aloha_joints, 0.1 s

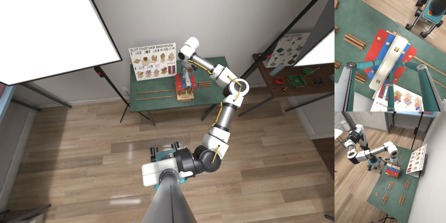R joints 112 42 -101 83 102 -94 -44, 672 -298 200, -1 -2 -100, 10 99 -2, 31, tips 0 -33 199, 14 10 197, -12 10 197. Torso joints 299. Base. Camera 101 -20 998, 35 -7 -93, -21 -98 0
[1.956, 0.741, -1.771, 1.453, 1.778, -1.633, -0.773, 0.18, 0.000, -0.033, 0.199, 0.014, 0.010, 0.197, -0.012, 0.010, 0.197, 0.299, 0.000, 0.000, 0.000]

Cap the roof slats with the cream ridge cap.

[1.948, 0.744, -1.772, 1.460, 1.773, -1.624, -0.769, 0.09, 0.000, -0.016, 0.195, 0.017, 0.000, 0.196, -0.013, -0.003, 0.195, 0.299, 0.000, 0.000, 0.000]
